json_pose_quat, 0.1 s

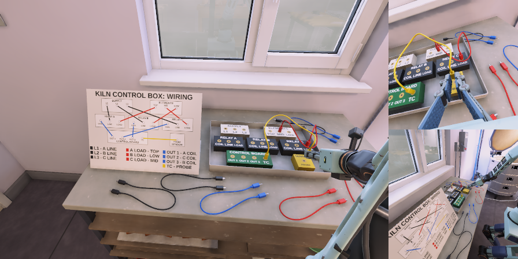R 506 -236 90, 76 1 -65, 1 -100 -1, 11. Base. Camera 5 142 589, 77 6 -63, 8 -100 0
{"arm": {"position": [0.506, -0.236, 0.090], "rotation": [0.006, -0.907, 0.000, -0.421], "gripper": 0.011}, "base": [0.000, 0.000, 0.000]}

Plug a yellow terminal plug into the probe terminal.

{"arm": {"position": [0.505, -0.236, 0.087], "rotation": [0.002, -0.907, -0.002, -0.421], "gripper": 0.000}}
